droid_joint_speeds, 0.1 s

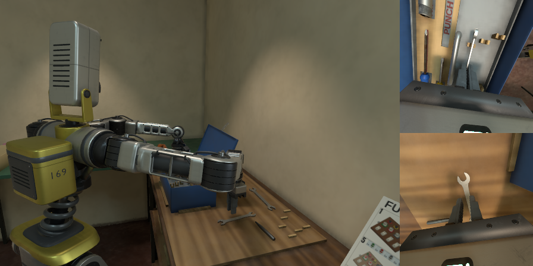R joints 72 87 -83 103 -93 79 -127, 362 -456 66, 0 0 -100, 59 81 0, 16. L joints 90 -15 -98 46 -77 82 -73, 470 -134 102, -10 -10 -99, -73 69 0, 3. Torso joints 403. Base. Camera -409 -738 549, 85 48 -22, 49 -87 2

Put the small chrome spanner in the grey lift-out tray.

[0.00, 0.00, 0.00, 0.00, 0.00, 0.00, 0.00, 0.85, -0.06, -0.01, -0.03, -0.01, -0.03, -0.05, 0.00, 1.00, 0.000, 0.000, 0.000, 0.00]
